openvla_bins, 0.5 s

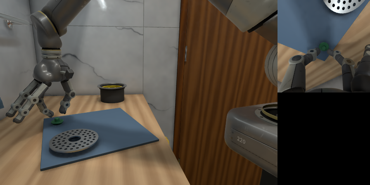R -287 59 617, -4 96 26, -62 18 -76, 20, tips 0 -23 176, 30 125 157, 0 21 178, -30 125 157. Base. Camera 262, 0 -97 -23

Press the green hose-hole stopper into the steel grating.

128 139 132 128 128 128 34 128 128 128 128 128 128 128 128 128 128 128 128 128 128 128
